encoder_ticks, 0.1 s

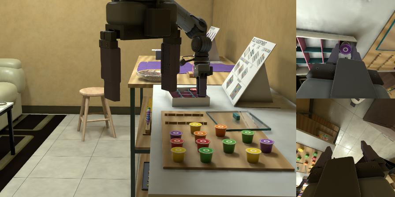R joints 82 25 -107 64 -69 2 131, 578 -213 278, 0 0 -100, 0 -100 0, 94. L joints -45 13 53 71 -60 -24 59, -42 546 50, 17 -11 -98, 83 -52 20, 39. Torso joints 680. Base. Camera 1000 -517 389, -78 58 -24, 60 80 1
2979,2327,832,2782,1268,2069,3543,94,1533,2198,2650,2852,1370,1779,2715,39,680,0,0,2048

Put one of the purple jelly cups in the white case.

2979,2327,832,2781,1268,2069,3543,94,1539,2200,2645,2840,1379,1781,2707,37,680,0,0,2048
